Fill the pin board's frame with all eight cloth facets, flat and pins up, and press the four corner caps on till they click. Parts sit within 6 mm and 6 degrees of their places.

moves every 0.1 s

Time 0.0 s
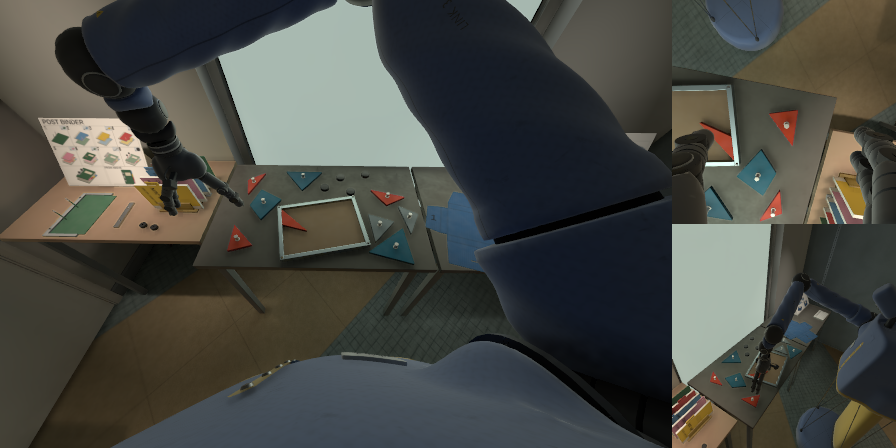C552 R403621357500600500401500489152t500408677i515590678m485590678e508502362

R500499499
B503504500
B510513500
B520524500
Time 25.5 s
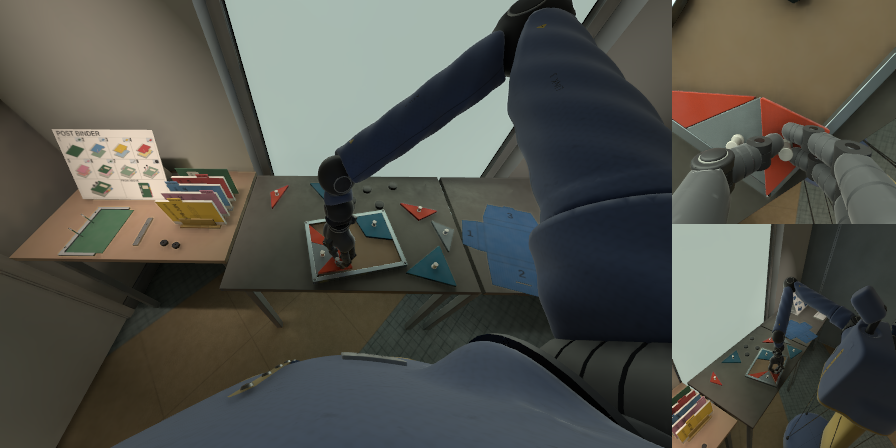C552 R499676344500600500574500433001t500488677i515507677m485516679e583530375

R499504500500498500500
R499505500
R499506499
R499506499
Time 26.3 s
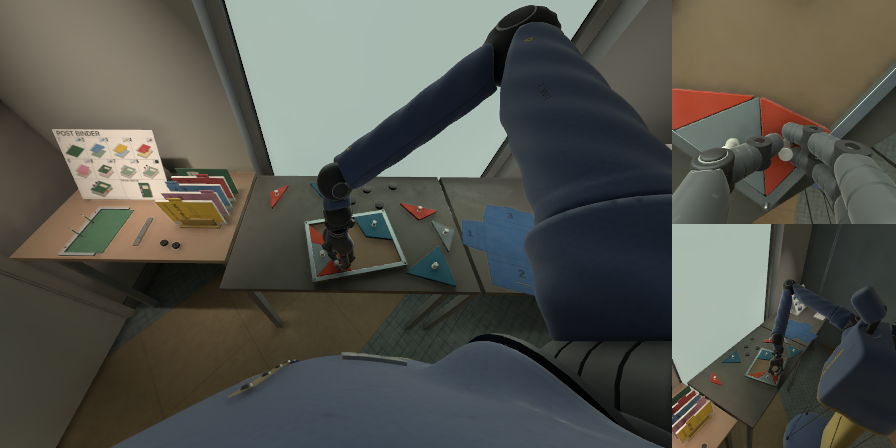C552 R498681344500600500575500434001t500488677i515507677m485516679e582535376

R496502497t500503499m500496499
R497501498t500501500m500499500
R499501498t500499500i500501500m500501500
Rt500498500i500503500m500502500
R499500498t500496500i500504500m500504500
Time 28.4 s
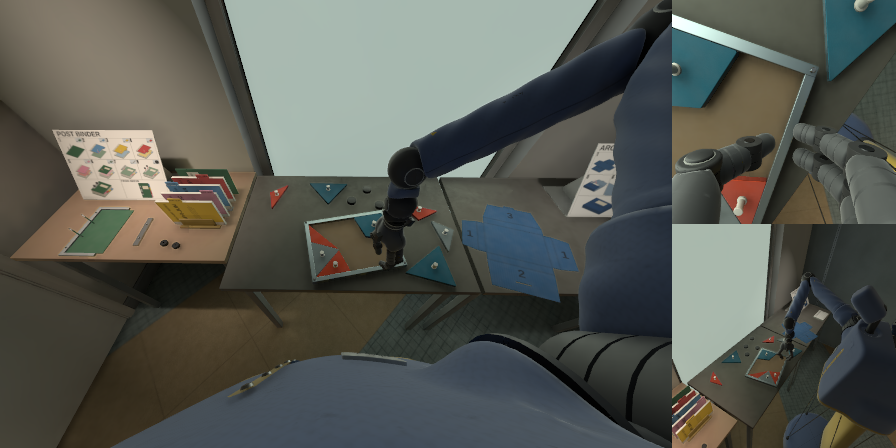C552 R536670343499600500544500410020t500479676i515519677m485521677e627526356

R560498497500523499500
R559499497500521499500i500501500
R559499497500520499500e560507443
R558500497500518499500
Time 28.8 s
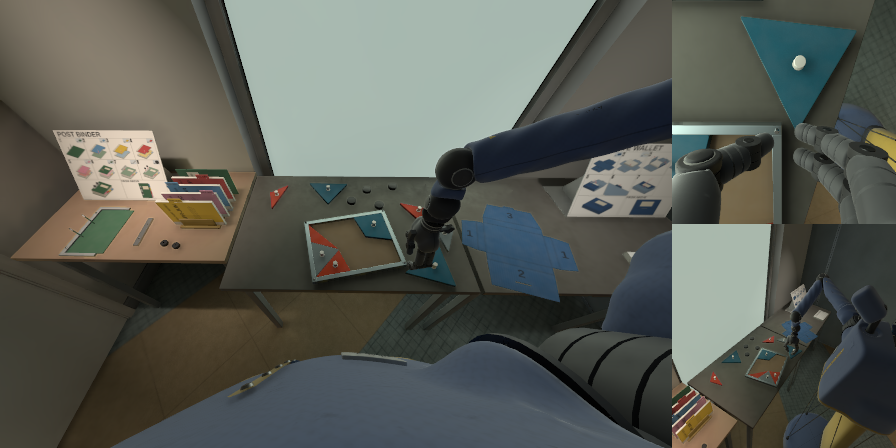C552 R562670342499600500514500401022t500477677i515521678m485522678e655529334

R557499498500517499500
R551503498500513499500e545522440
R541508498500508498500e536532450
R527511499e523529467
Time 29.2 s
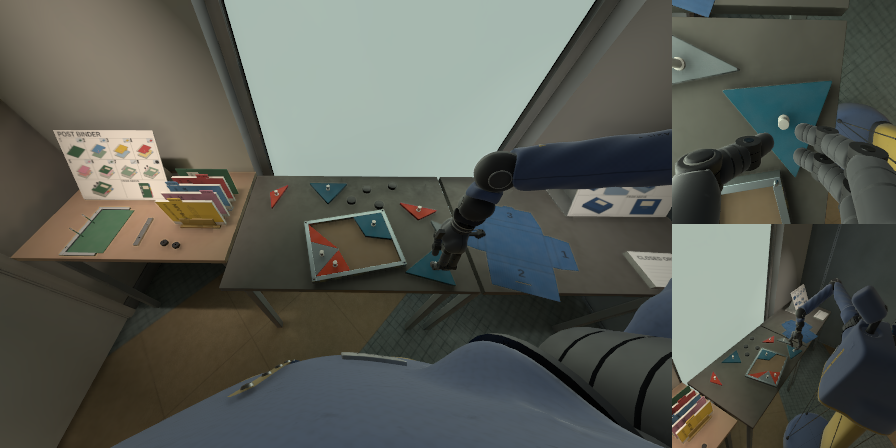C552 R585673342499600500493500400023t500477677i515521678m485522678e675538309

R514511500e512521482
R505507500e506511491
hold
hold
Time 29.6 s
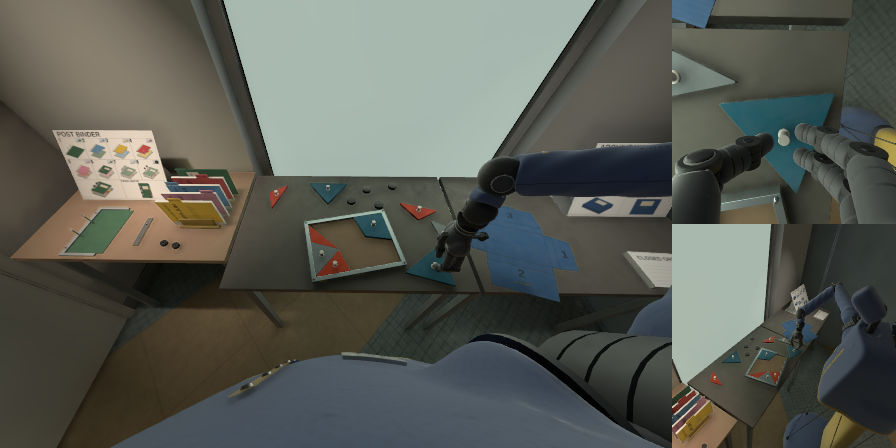C552 R588675342500600500494500400023t500477677i515521678m485522678e678543305

hold
R499500499
R499504500500501500500
R499508500e503510496
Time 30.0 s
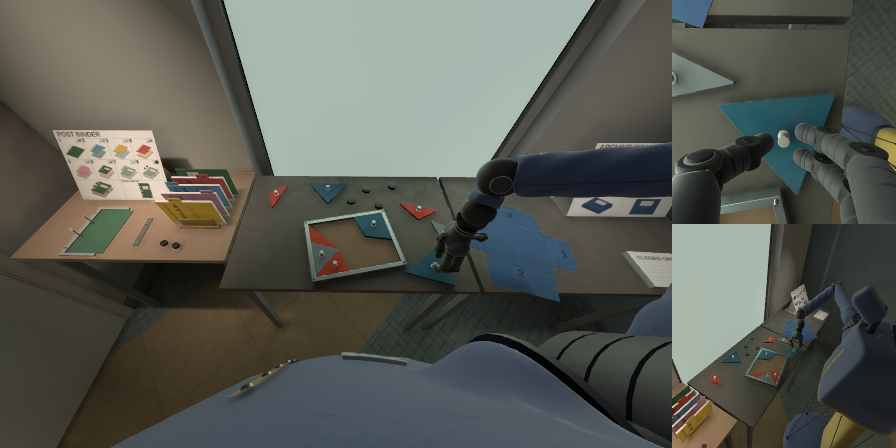C552 R588677342500600500493500400023t500477677i515521678m485522678e677543305

R499513500e504517495
R499516499e503520496
R499513499e502515497
R499509499t500505500i500495500m500495500e502511496
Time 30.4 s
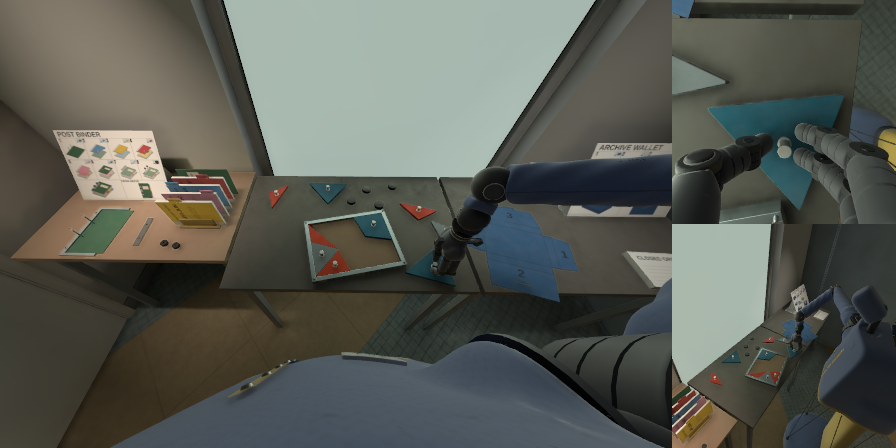C552 R588683342500600500493500400022t500477677i515521678m485522678e677550305

R499503499m500494500e503507495
Rt500505500i500495500e503504496
Rt500505500i500494500m500494500
Rt500505500i500495500m500494500
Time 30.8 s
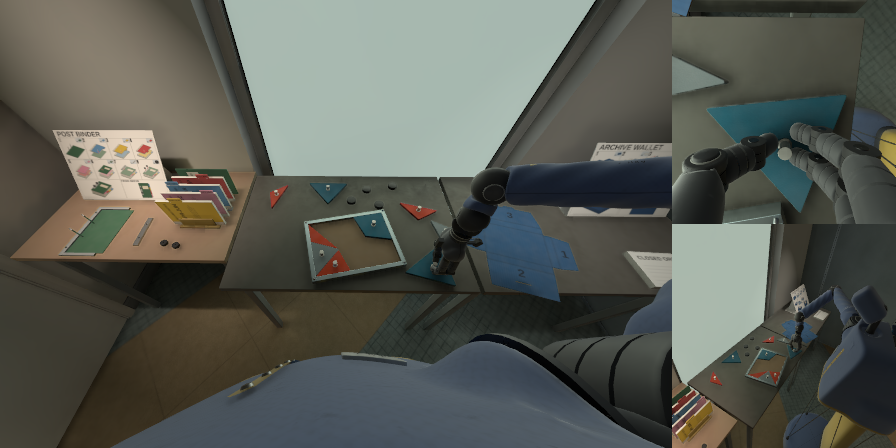C552 R588684342500600500493500400010t500483677i515515678m485516679e678551305

Rt500505500i500494500m500494500
Rt500505500i500494500m500499500
Rt500500499i500494500m500500499
Rt500503498i500499499m500496498
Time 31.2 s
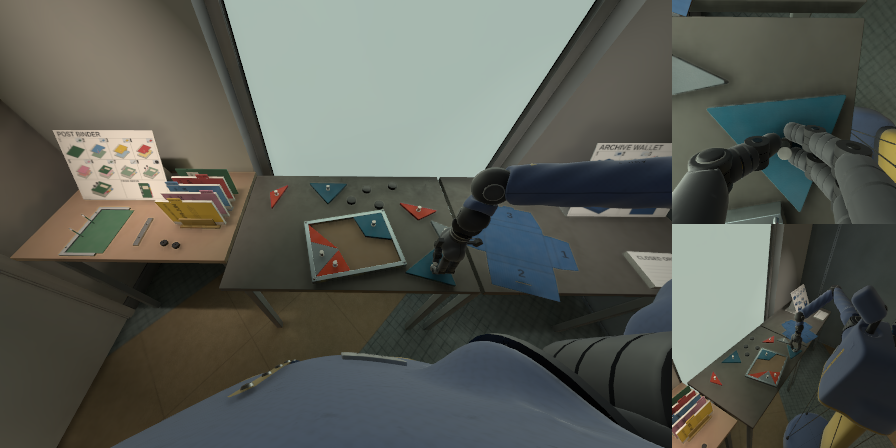C552 R588684342500600500493500400004t500485677i515508678m485515679e678551305

Rt500503498i500500499m500494498
R499497499t500504499
R499490499
R499481499
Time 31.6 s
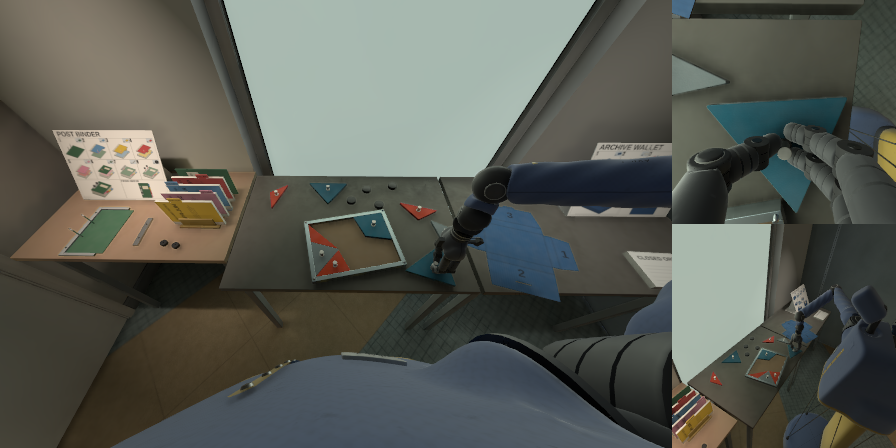C552 R588681342500600500493500400003t500486677i515509678m485514679e678551304

R498472500
R495467501
R483469506500501500500e494486511
R470477512500502500500e482486531
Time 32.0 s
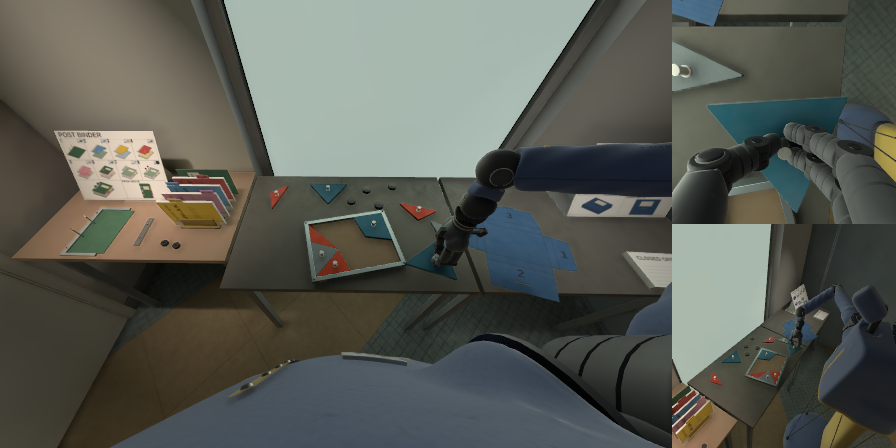C552 R583670344499600500492500400003t500486677i515509678m485514679e678548305

R456486519500504500500e470486549
R447494522500506500500
R443496524500507500500
R442499523500508500500
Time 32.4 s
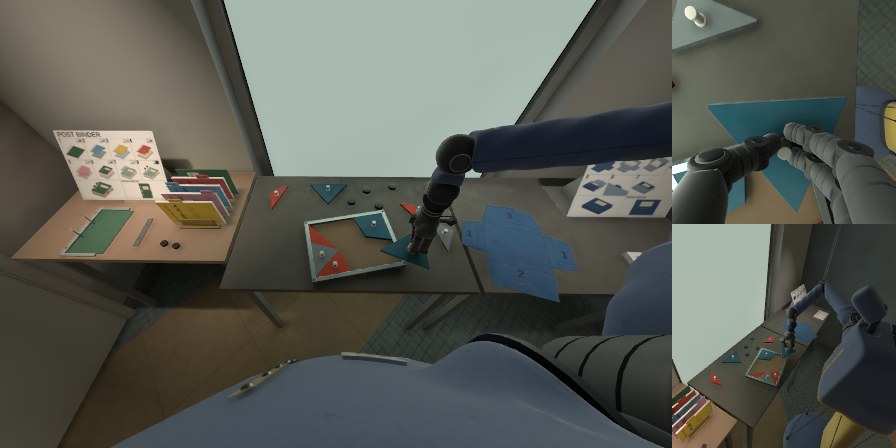C552 R562668353500600500483500401003t500486677i515509678m485514679e662542329

R441498524500509500500e450495553
R439498525500510500500e445496551
R438498526501510500500e445498546
R438499526501509501500e445501540
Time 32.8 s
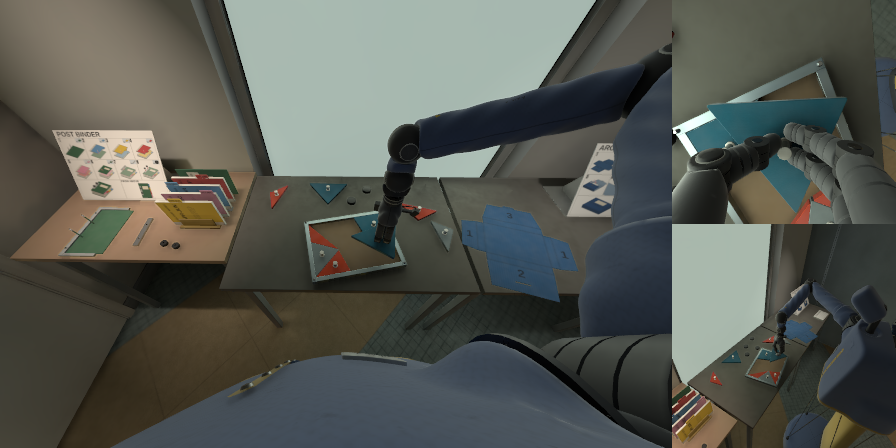C552 R536668365501600500469500405003t500486677i515509678m485514679e637540352

R439499525500509501500
R439498525500509501500
R439500525501508500500
R440501525501506500500e444504526
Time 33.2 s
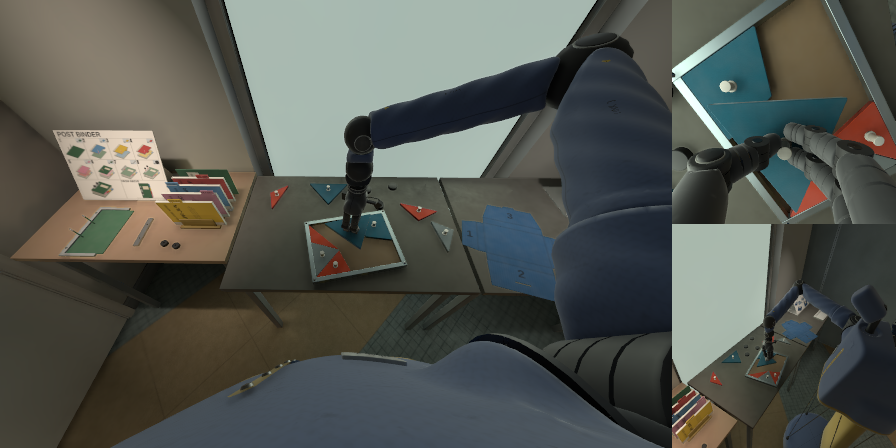C553 R510668376501600500458500409003t500486677i515509678m485514679e612542367

R450507521501504501500e453506519
R463515515501502501500
R480518507501501501500
R493515502
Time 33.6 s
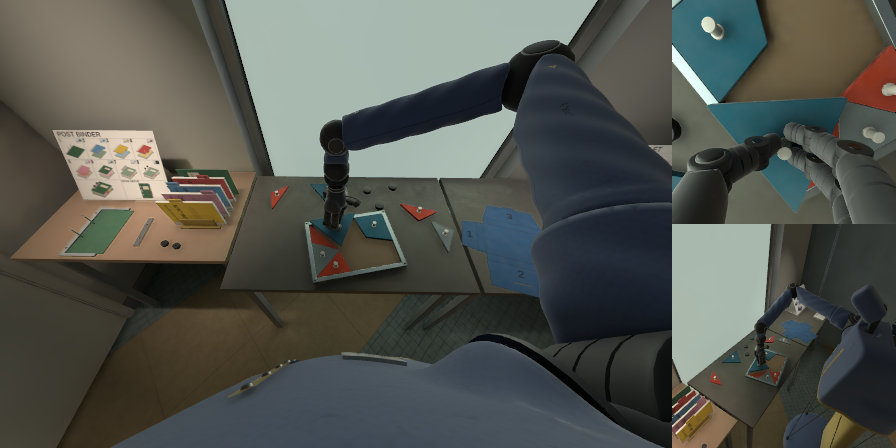C553 R497675381500600500455500411003t500486677i515509678m485514679e596546373

R500508499
hold
R499499499
hold
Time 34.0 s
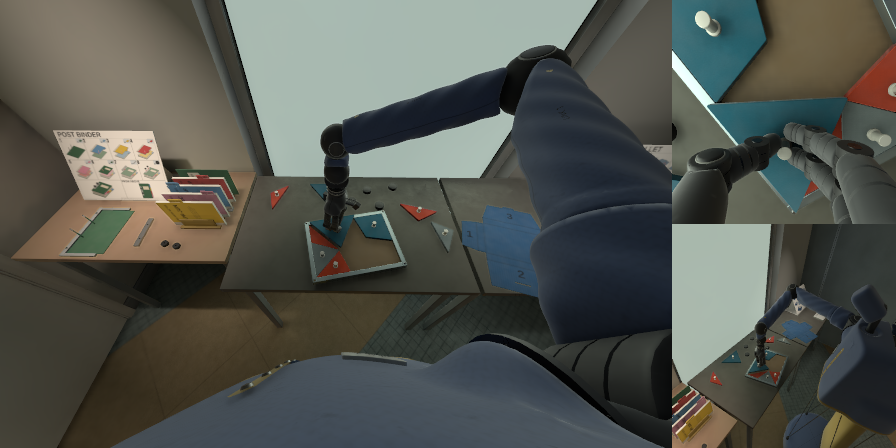C553 R497677381500600500455500411003t500486677i515509678m485514679e596548373

hold
R499500499
R499502499499501500500
R499504499
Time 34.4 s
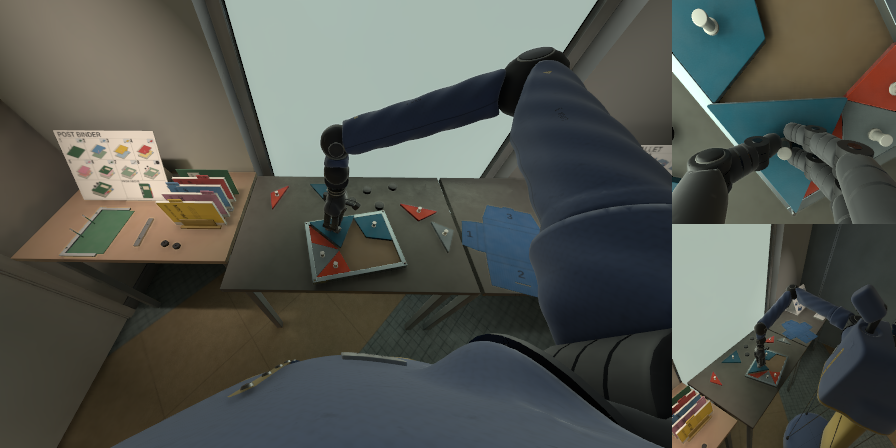C553 R497678381500600499454499411003t500486677i515509678m485514679e596549373

R499505499
R499506498
R499506498
R498506499
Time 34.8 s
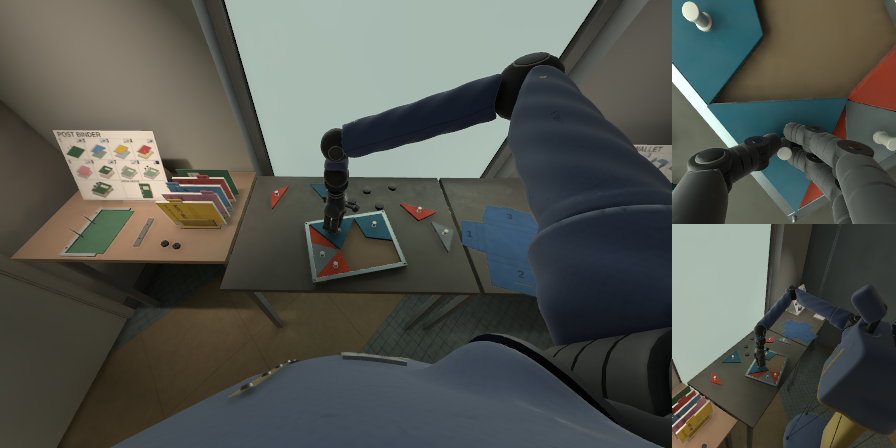C553 R497681381500600499454499411003t500486677i515509678m485514679e596551373

R497505500
R496503500
R497502500t500503499
R498501499t500501500m500498500
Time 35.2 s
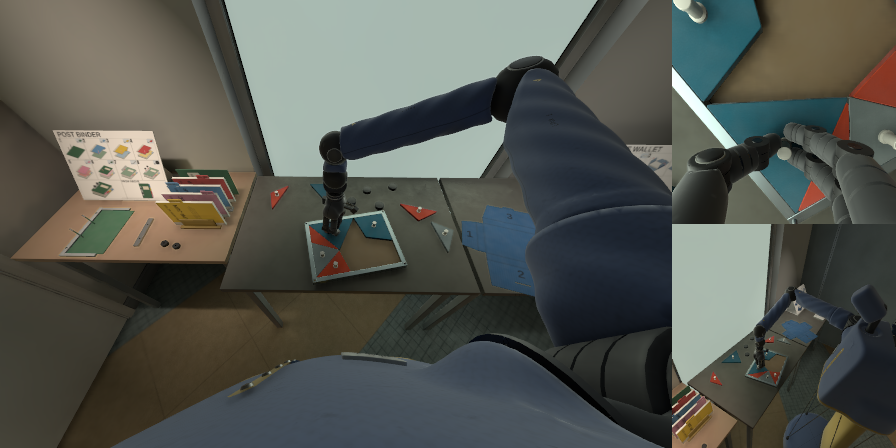C553 R496683381500600499454499411003t500486677i515509678m485514679e594552374

R499500499t500499500m500501500
Rt500498500i500502500m500502500
Rt500497500i500504500m500504500
Rt500496500i500505500m500505500
R499499499t500491500i500510500m500509500
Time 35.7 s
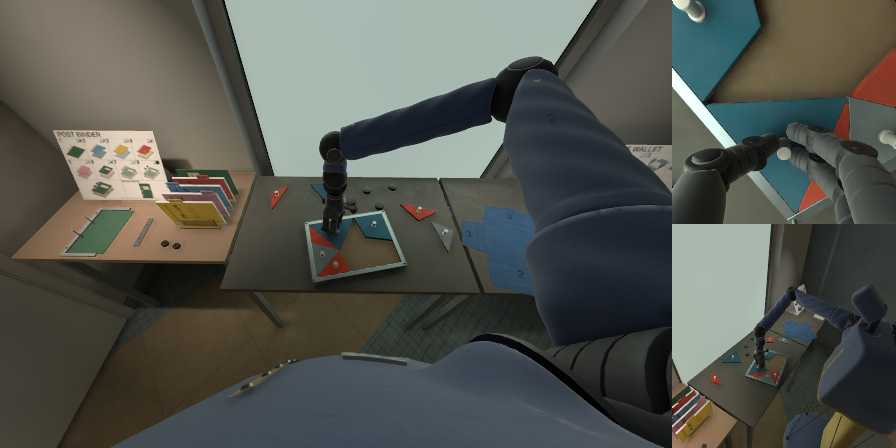C553 R496683382500600499454499411009t500483676i515513677m485517678e594552374

Rt500490500i500509500m500509499
Rt500491500
Rt500494500i500504501m500501500
R500493499m500498500
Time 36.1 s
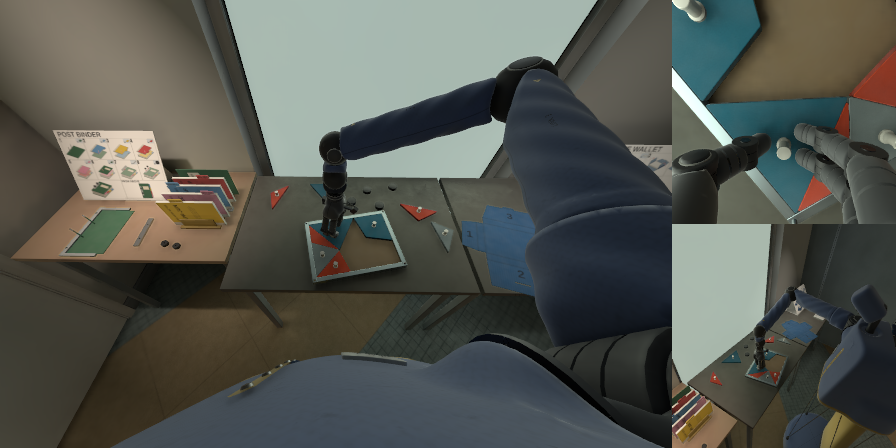C553 R496683381500600499454499411027t500473676i515521678m485524678e594552374

R499486499
R496478501t500503500m500498500
R492474504t500504500e498484500
R482477512500501500500t500504500e487486504
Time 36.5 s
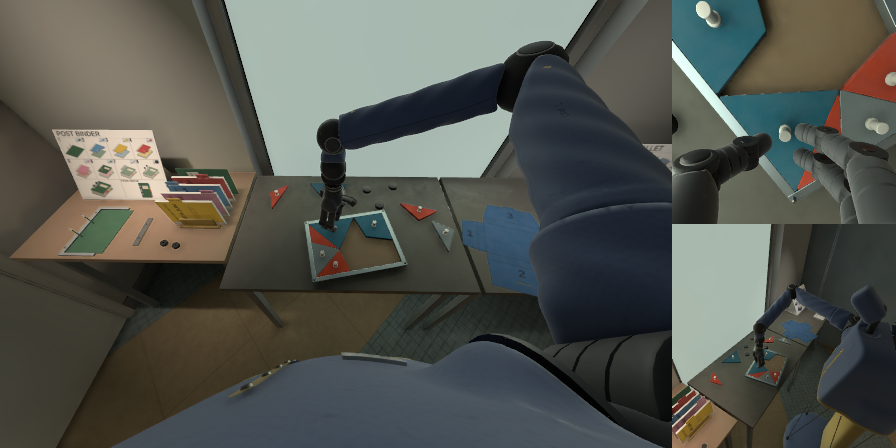C552 R494674383499600500454499411025t500475676i515522678m485522678e594546374

R471484521500503500500e474492507
R459490531500505500500
R453499534500506499500
R450499537501507500500
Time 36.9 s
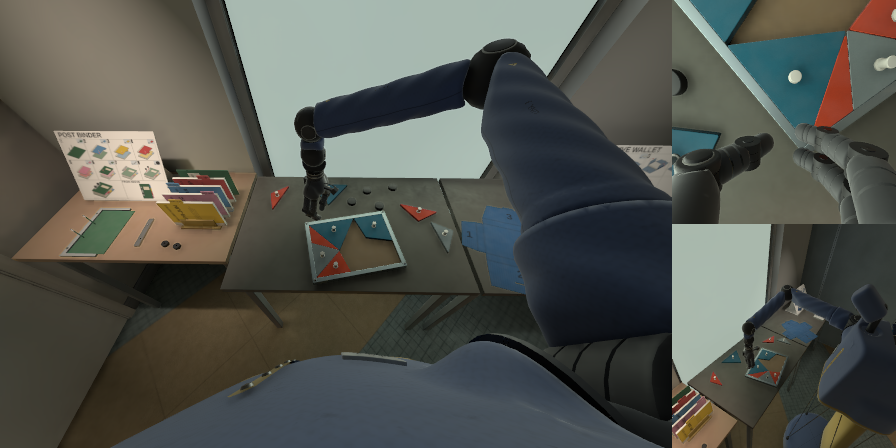C553 R476672396500600499447499415023t500477676i515522678m485522678e579546377

R451498537501507500500
R452498536501507500500
R451498536501507500500e441501502
R450499537502507500500e435489499
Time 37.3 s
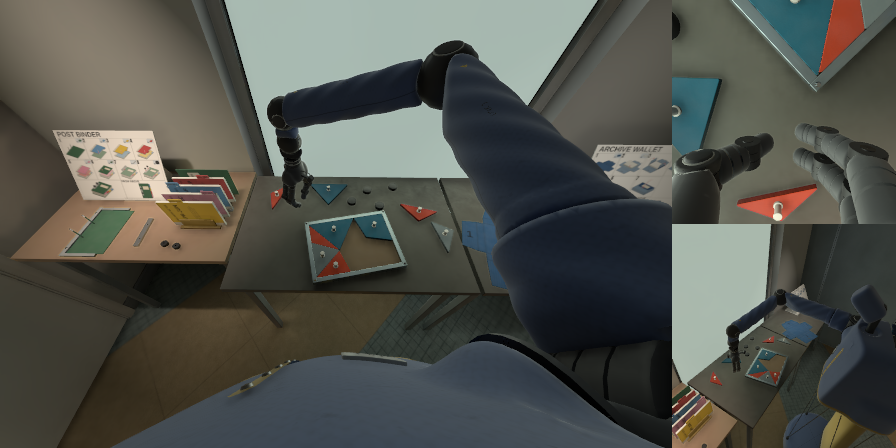C553 R456671412500600498439498421023t500477676i515522678m485522678e556547379

R450498538502507500500e436494497
R452498537502507500500e437505494
R455500535502506500500
R461506529501504500500
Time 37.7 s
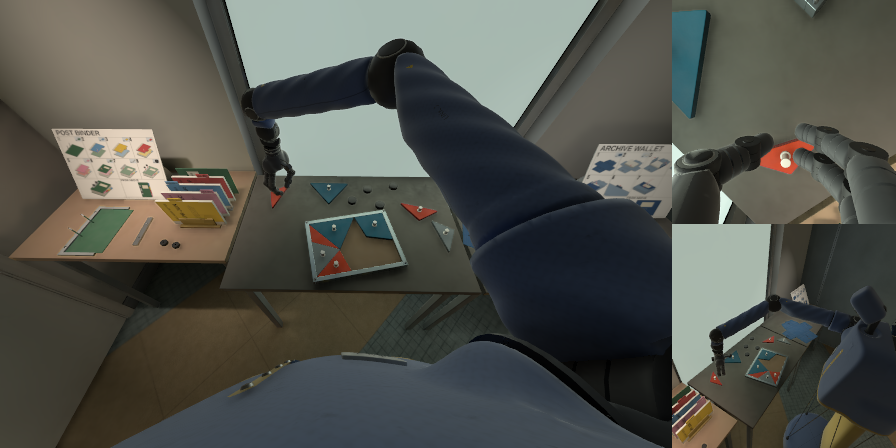C553 R437670428500600499432499427023t500477676i515522678m485522678e529546377

R469508523
R481511514502501500500
R490510506
R497507502
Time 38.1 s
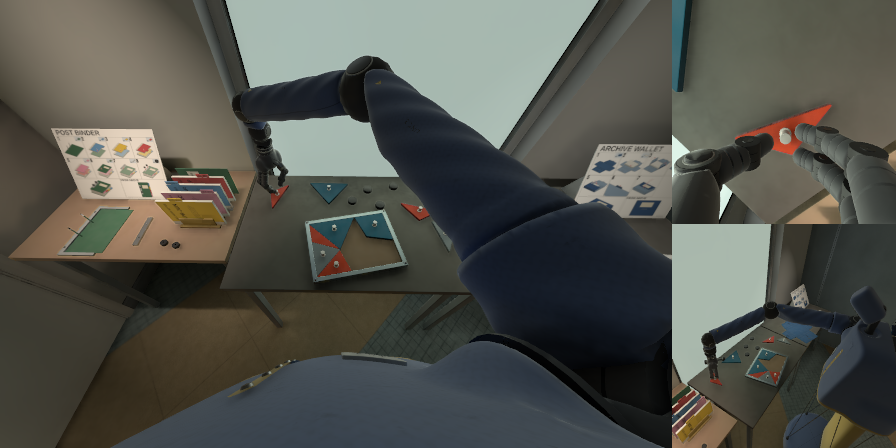C553 R430675433500600499431500428023t500477676i515522678m485522678e515552373

hold
hold
hold
R501503498
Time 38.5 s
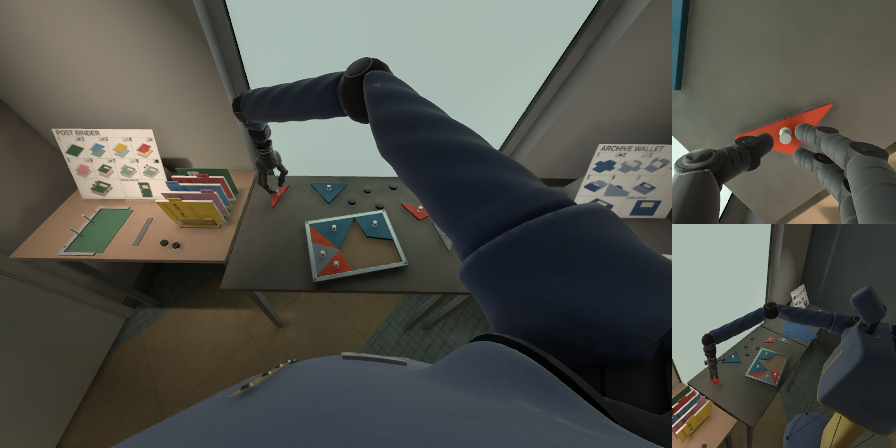C553 R429676433500600500431500428023t500477676i515522678m485522678e514553373

R501508497
R501514497
R500516498
R500514498
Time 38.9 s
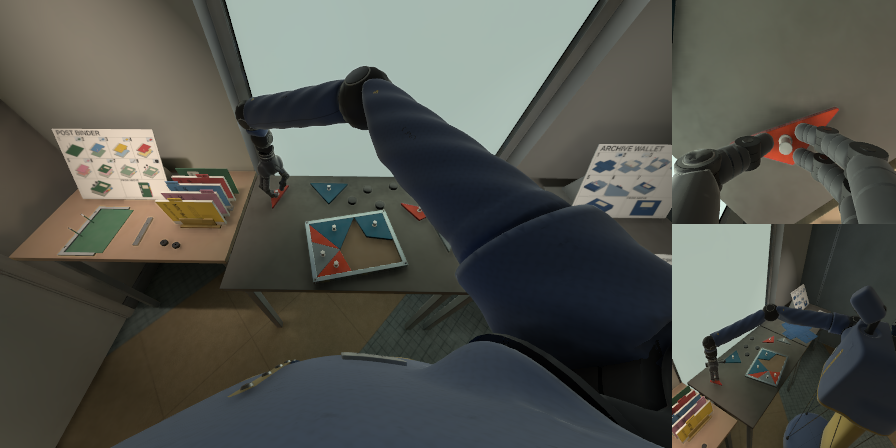C553 R430681433500600500431500428023t500477676i515522678m485522678e514556373

R499509499t500503500i500495500m500496500
R499504499t500504500
Rt500504500i500494500m500495500
Rt500504500i500494500m500495500
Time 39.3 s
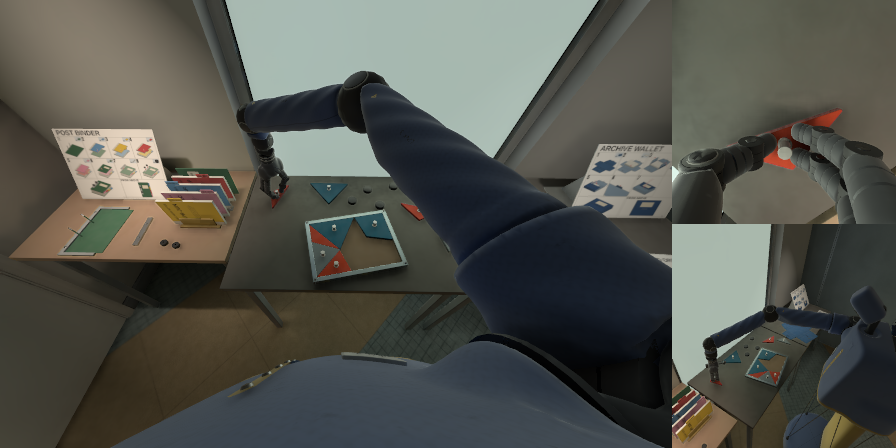C553 R430684433500600500431500428014t500481676i515517678m485518678e513558373

Rt500504500i500494500m500495500
Rt500504500i500494500m500495500
Rt500504500i500494500m500495500
Rt500499500i500494500m500499500
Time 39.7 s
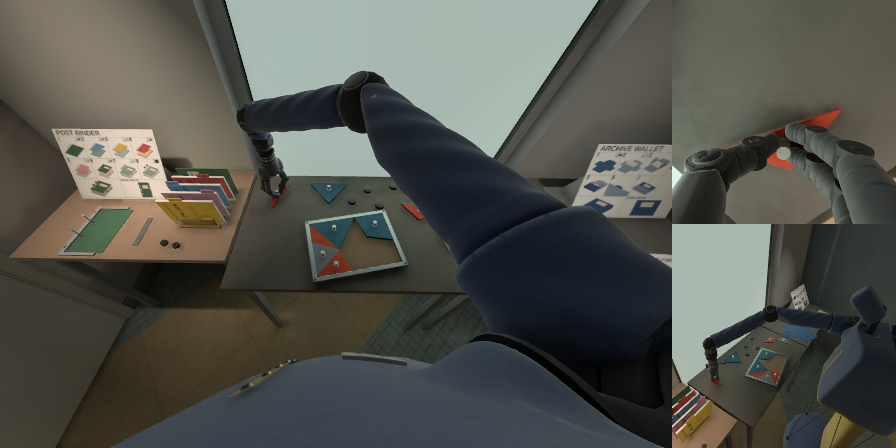C553 R430684433500600500431500428005t500484677i515510678m485513679e513558373

Rt500502499i500499499m500498499
Ri500500499
R500497499t500504499i500500499m500497499
R500490499
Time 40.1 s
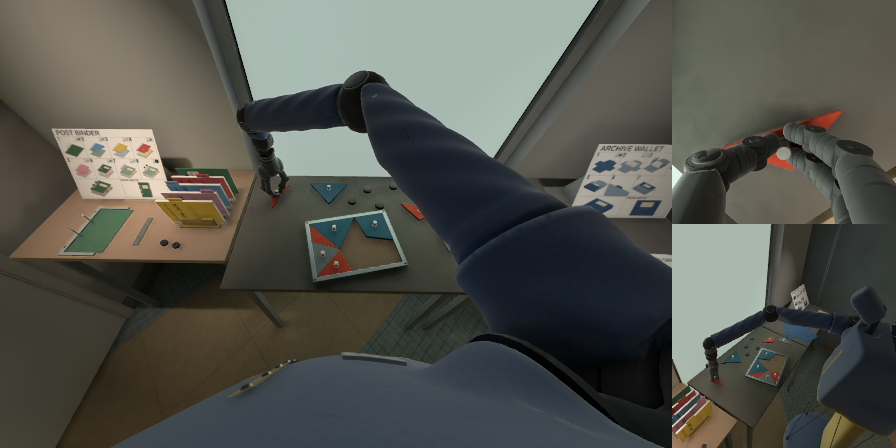C553 R430683433500600500431500428004t500485676i515508677m485513678e513558373

R500482498
R500473498m500496499
R502468497
R512470491500503500500e519480506
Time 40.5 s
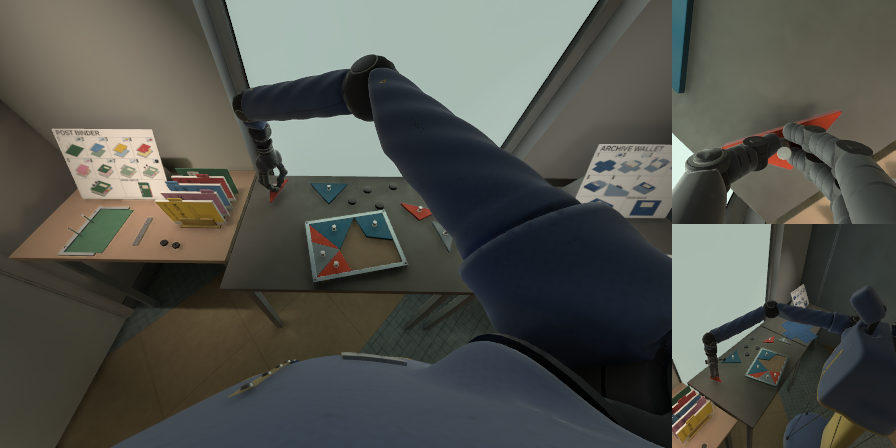C553 R431672432500600501431500428003t500485676i515508677m485513678e517552374

R524476484499507500500
R539486475499513500500
R548493470500519500500e561487510
R554498466499524500500e564488507
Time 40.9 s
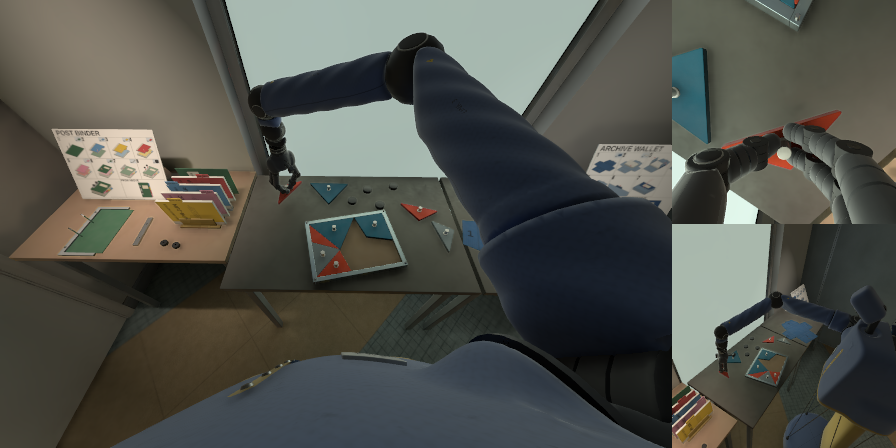C553 R447668422500600501416500445003t500485676i515508677m485513678e538545378

R554498464499526500500e565496504
R555501463499528500500e565506501
R554499464499530500500e559499498
R555500464498532500500e555494495
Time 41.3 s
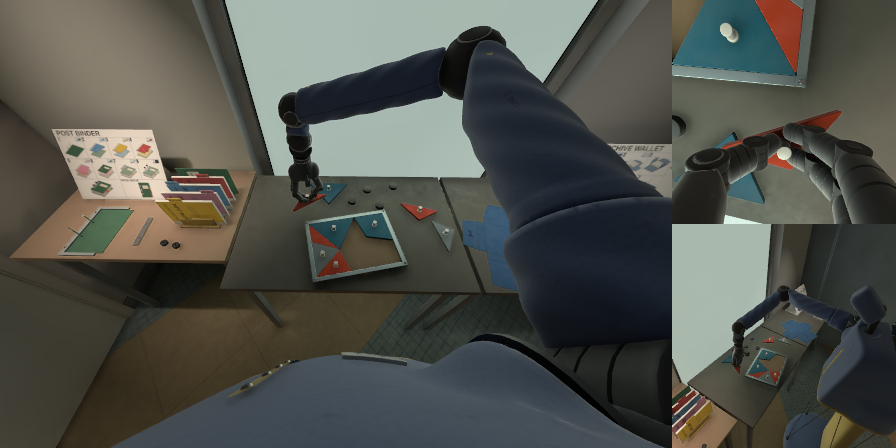C553 R470667407499600502401499484003t500485676i515508677m485513678e565542379

R554499464498532500500e557497492
R555500463498533499500e559505490
R555499464499533499500e558509488
R554499465499533499500e557508486
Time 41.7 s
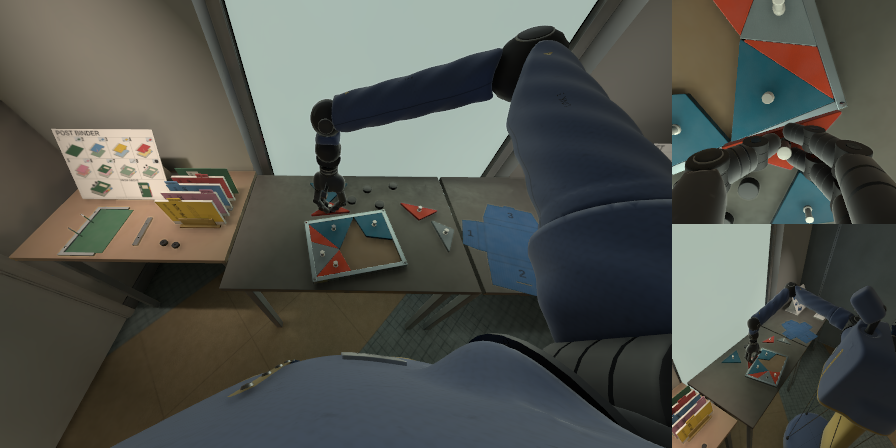C553 R491666394499600501403499526003t500485676i515508677m485513678e590541374

R554501464499532500500e557509482
R554500464499531500500e556506479
R554499465499529500500e552491477
R554498465499527499500e548487476
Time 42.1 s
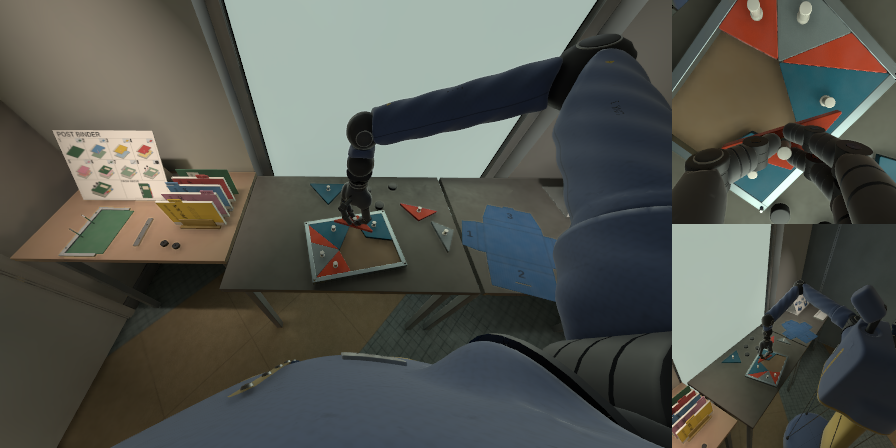C553 R517668378499600501428499569003t500485676i515508677m485513678e614542366

R553500464499525499500e552498472
R551501466499523500500e552504469
R549504468499519500500
R538510475499511499500
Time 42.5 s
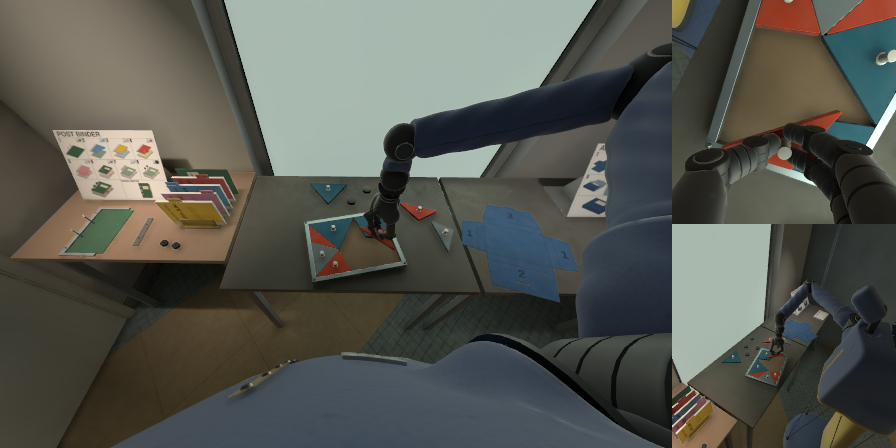C552 R538669365499600501452499588003t500485676i515508677m485513678e635542354

R526518482499505499500
R512517491
R503512497
R499506499
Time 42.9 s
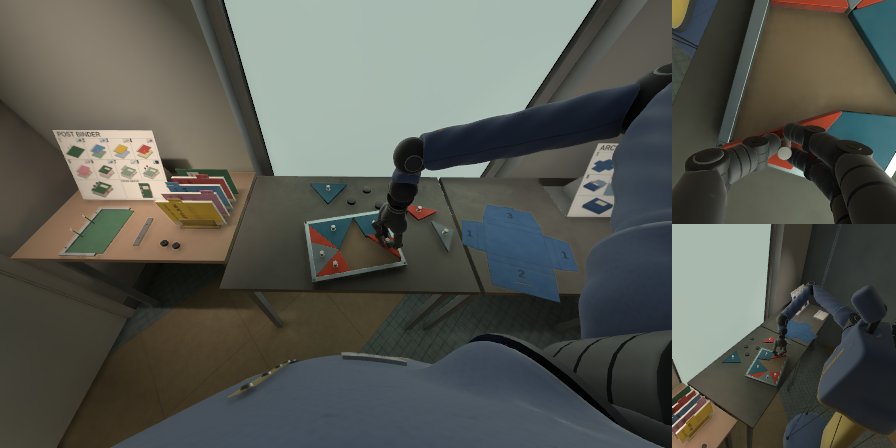C552 R543675361500600500454500589003t500485676i515508677m485513678e641547349

hold
hold
hold
hold
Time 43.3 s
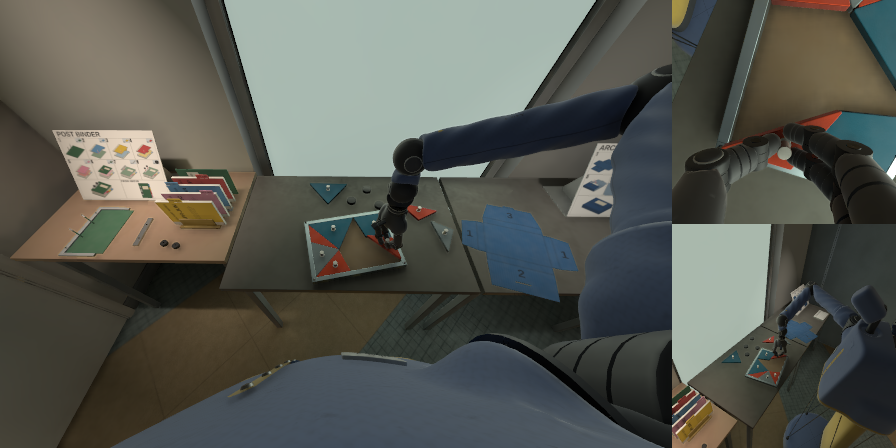C552 R543676361500600500454500589003t500485676i515508677m485513678e641547350

R500501500502500499500
R500503501504501499500
R500504501
R499505500
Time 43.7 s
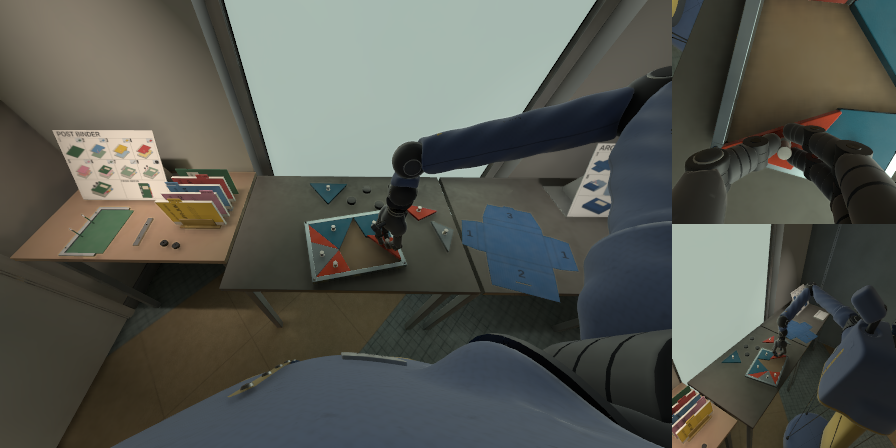C552 R543678362501600503455497589003t500485676i515508677m485513678e641548350

R499506499
R499507499e500503500
R500506499
R501504500
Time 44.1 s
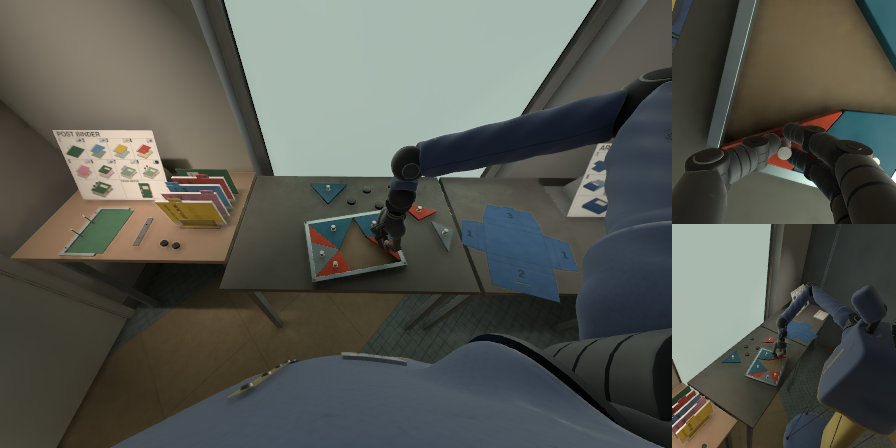C552 R543681362501600503455497589003t500485676i515508677m485513678e640549350

R501502500
R501501500t500502500
R500501499t500501500m500499500
Rt500499500i500501500m500501500
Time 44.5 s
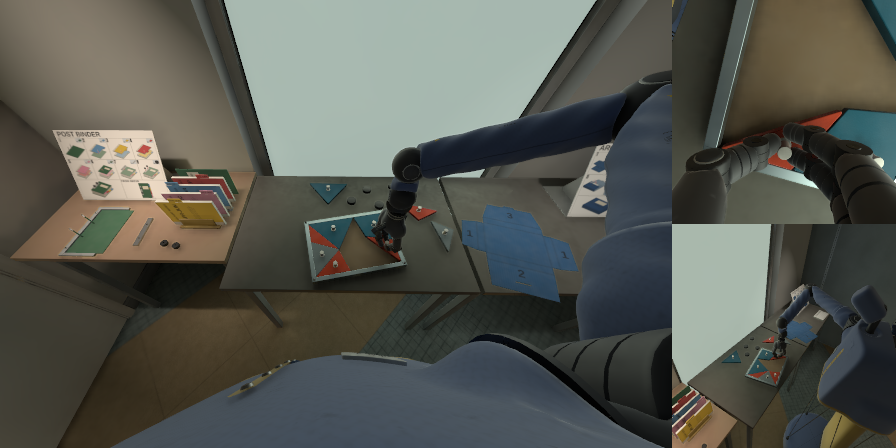C552 R544682363501600503455497589003t500485677i515508677m485514679e640550350

Rt500497500i500503500m500502500
Rt500496500i500504500m500503500
Rt500495500i500505500m500505500
Rt500491500i500511500m500508499
Rt500490501i500510501m500506500
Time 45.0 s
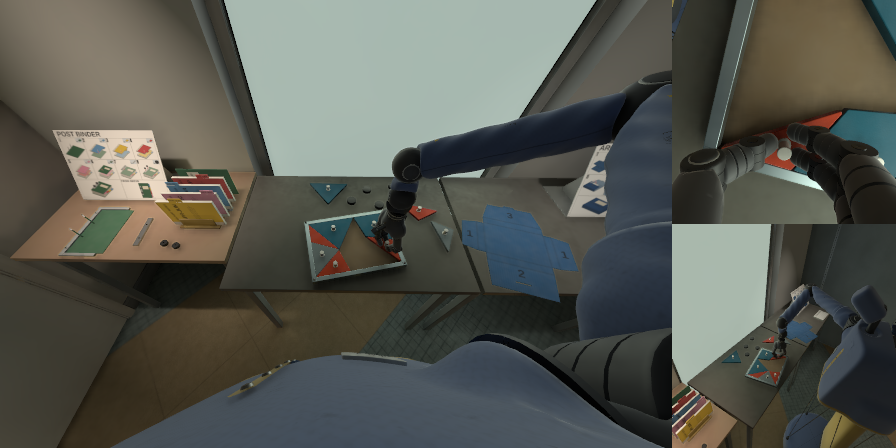C552 R544682363501600503455497589011t500482676i515512677m485517679e640550350

Rt500491501m500503500
R499497499t500493501
R499491499
R500483500t500501500
